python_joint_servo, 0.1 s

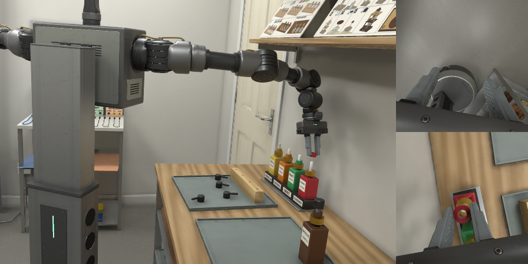R joints 92 68 -122 35 -82 7 27, 311 -819 228, -29 -18 -94, -52 86 0, 25. L joints 102 69 -115 109 -76 0 -6, 427 484 234, 0 0 -100, 70 -72 0, 68. Torso joints 870. Base. Camera -1164 -762 598, 94 26 -22, 29 -96 7
right.servo_j([1.610, 1.194, -2.134, 0.619, -1.426, 0.122, 0.470])
right.gripper.move(0.025)
left.servo_j([1.781, 1.201, -2.001, 1.904, -1.323, -0.007, -0.111])
left.gripper.move(0.068)
torso.move(0.870)
base.move(0.000, 0.000, 0.000)

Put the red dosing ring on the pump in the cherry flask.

right.servo_j([1.536, 1.181, -2.120, 0.605, -1.379, 0.155, 0.487])
right.gripper.move(0.000)
